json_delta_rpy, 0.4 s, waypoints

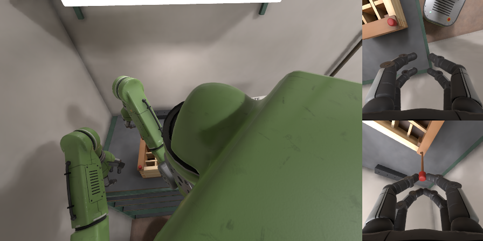R 456 -375 286, 30 -16 -94, 47 88 0, 9, tips 18 -13 146, 18 13 146, -18 6 146, -18 -4 146. L 421 -144 199, 0 0 -100, -27 96 0, 22, tips 18 19 146, 18 -19 147, -18 -19 146, -18 18 146. Base. Head -64 49. Camera 67 -72 810, 28 -58 -76, -90 -44 0

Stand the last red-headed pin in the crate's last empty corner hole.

{"right": {"position": {"x": 6.0, "y": -7.5, "z": -10.6}, "rotation": {"roll": -0.3, "pitch": -0.1, "yaw": 0.0}, "grip": 0.00, "thumb": {"thumb_x": 0.0, "thumb_y": 16.4, "thumb_z": -7.7}, "index": {"index_x": 0.0, "index_y": -24.2, "index_z": -12.4}, "middle": {"middle_x": 0.0, "middle_y": -23.8, "middle_z": -13.7}, "ring": {"ring_x": 0.0, "ring_y": 24.4, "ring_z": -14.8}}, "left": {"position": {"x": 0.1, "y": -0.4, "z": -1.6}, "grip": 0.17, "thumb": {"thumb_x": 0.0, "thumb_y": 0.5, "thumb_z": 0.2}, "index": {"index_x": 0.0, "index_y": -0.2, "index_z": 0.2}, "middle": {"middle_x": 0.0, "middle_y": -0.1, "middle_z": 0.0}, "ring": {"ring_x": 0.0, "ring_y": 0.3, "ring_z": 0.1}}, "head": {"pan": 0.1, "tilt": 0.0}}
